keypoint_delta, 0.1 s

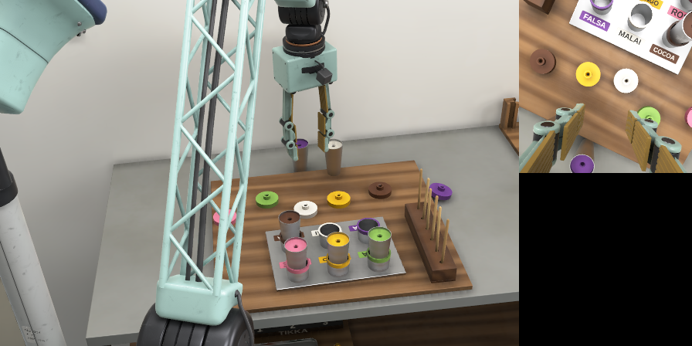R 49 893 1392, 0 100 -2, -92 -1 -39, 64. Base. Camera 1047, -4 57 82, 100 7 0

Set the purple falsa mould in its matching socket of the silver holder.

R492507556500500499497500509 B500500500
